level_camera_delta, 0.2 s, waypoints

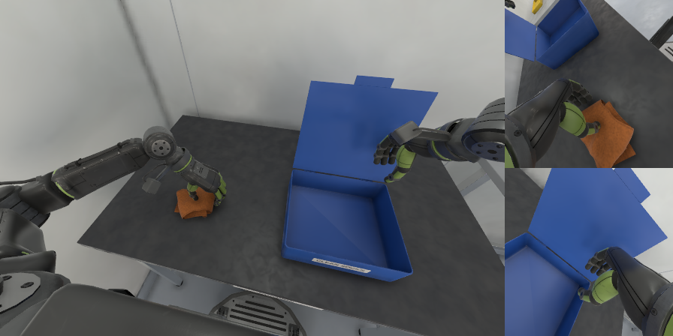R 317 341 295, 1 100 0, 10 0 100, 42, tips 15 18 124, 21 75 125, 4 75 125, -13 76 122, -28 77 109. L -141 496 307, -15 99 2, -98 -15 10, 48, tips 15 -15 124, 21 -78 125, 4 -78 125, -12 -79 122, -28 -81 110. Base. Head 11 49. Camera 1342, 0 75 66, 100 0 0

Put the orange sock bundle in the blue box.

R500500500500500500501t500500500i500500500m500500500r500500500l500500500 L499518500500500500501t500500500i500500500m500500500r500500500l500500500 B500500500 E499500
